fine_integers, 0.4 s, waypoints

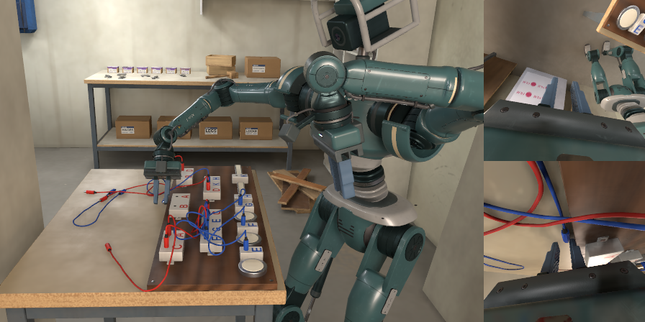R 475 -344 877, 32 50 -80, -85 53 0, 20. L 412 332 1142, -24 11 -97, -39 -92 -1, 26. Base. Camera 976 848 1432, -53 -79 -31, -84 55 3
47464,-34447,87660,-12422,22319,4039,2017,41243,33243,114205,-29953,6101,3949,2612,0,0,0

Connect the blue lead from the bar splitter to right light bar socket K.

47451,-34435,87645,-12432,22321,4044,17,41245,33241,114200,-29947,6100,3950,2612,3,4,2
